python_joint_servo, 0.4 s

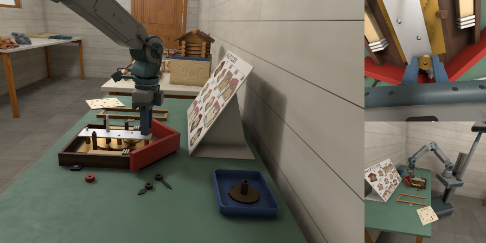R joints 22 48 37 86 -32 57 59, 642 18 890, 0 1 -100, 57 82 1, 24. Torso joints 497. Base. Camera 414 -680 1186, 41 84 -35, 90 -42 5
arm.servo_j([0.381, 0.845, 0.649, 1.497, -0.561, 0.991, 1.028])
arm.gripper.move(0.024)
torso.move(0.497)
base.move(0.000, 0.000, 0.000)

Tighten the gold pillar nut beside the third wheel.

arm.servo_j([0.252, 0.793, 0.436, 1.486, -0.372, 0.949, 1.817])
arm.gripper.move(0.000)
torso.move(0.496)
